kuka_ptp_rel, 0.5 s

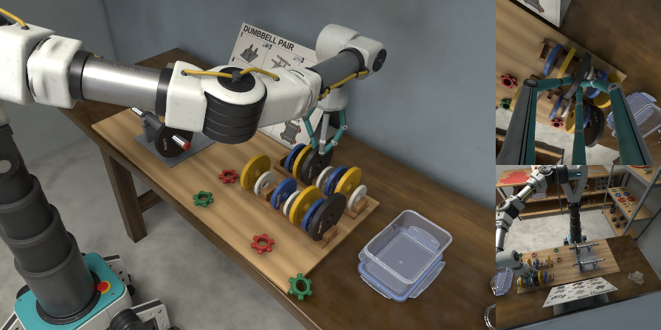R joints 71 51 -69 55 -103 86 -88, 634 -447 137, 0 0 -100, 0 -100 0, 3, tips 0 -17 198, 2 3 198, -1 3 197. Torso joints 405. Base. Camera -70 -881 797, 53 53 -66, 71 -71 0

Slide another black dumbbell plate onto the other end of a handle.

PTP_REL {A1 9.07, A2 1.01, A3 1.04, A4 3.94, A5 0.22, A6 10.93, A7 2.67}
GRIP(64.0)
